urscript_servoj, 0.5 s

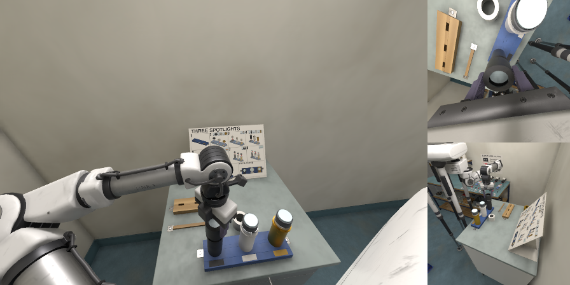R joints -37 102 65 142 -117 -95 -34, 453 -162 1067, 0 0 -100, -96 -26 0, 56. Torso joints 671. Base. Camera 249 -44 1486, 75 -42 -51, -49 -87 0
servoj([-0.6528, 1.7765, 1.1314, 2.4766, -2.0456, -1.6628, -0.5900])
rq_move(124)
set_torso([0.671])
set_base([0.000, 0.000, 0.0000])

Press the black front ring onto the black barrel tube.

servoj([-0.6522, 1.7563, 1.1814, 2.4979, -1.9949, -1.6426, -0.5959])
rq_move(147)
